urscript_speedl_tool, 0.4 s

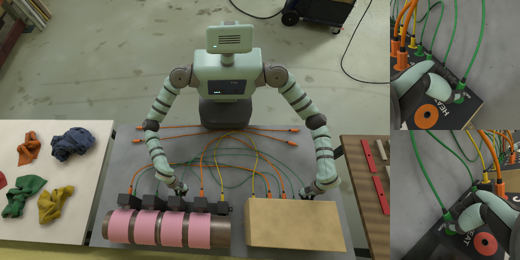R -188 1153 198, -26 86 -44, 96 26 -5, 4, tips 14 26 105, 15 47 106, 5 38 53. L 452 1152 163, 32 83 -45, 92 -38 -5, 3, tips 14 -29 104, 13 -50 105, 6 -38 53. Base. Camera 2059, -8 89 45, 100 9 0

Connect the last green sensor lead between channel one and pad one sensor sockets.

speedl(in_tool([-0.008, -0.005, 0.001, 0.00, 0.00, 0.00]), a=5) # right
rq_move(255) # right
set_thumb([0.000, 0.000, 0.000]) # right
set_index([0.000, 0.000, 0.000]) # right
set_middle([0.000, 0.000, 0.000]) # right
speedl(in_tool([0.001, 0.001, 0.000, 0.00, 0.00, 0.00]), a=5) # left
rq_move(255) # left
set_thumb([0.000, 0.000, 0.000]) # left
set_index([0.000, 0.000, 0.000]) # left
set_middle([0.000, 0.000, 0.000]) # left
set_base([0.000, 0.000, 0.000])
